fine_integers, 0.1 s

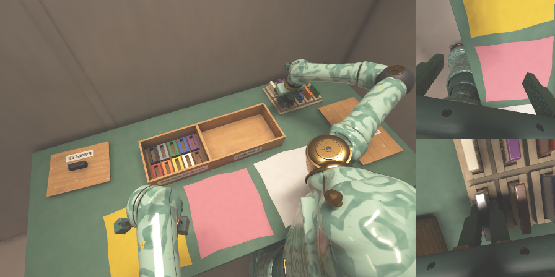R 124 -677 50, 10 -22 -97, -91 -41 0, 12. L 474 -32 256, 0 0 -100, 0 -100 0, 110. Base. Camera 356 78 870, 8 -54 -84, -99 -9 -4
12426,-67736,5031,25166,-16198,3020,1174,47441,-3168,25627,-31409,11,32,11000,0,0,0

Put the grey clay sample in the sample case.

12427,-67737,6505,25170,-16178,3048,894,47454,-3139,25625,-31410,11,33,11000,-7,-18,3
